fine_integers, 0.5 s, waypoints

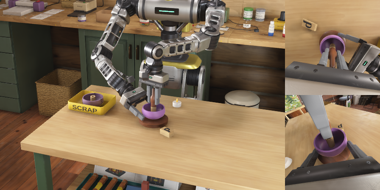R 572 53 36, 36 82 -43, 91 -40 0, 92. L 578 70 96, 0 0 -100, -34 -94 0, 25. Camera 2099 496 815, -87 -27 -40, -30 96 0
57161,5272,3611,-18912,-12328,-11901,9183,57778,7029,9611,30939,-5401,48,2467

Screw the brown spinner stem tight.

57001,5173,2534,-19106,-12491,-11664,9181,57776,7031,9511,30884,-5687,47,4274
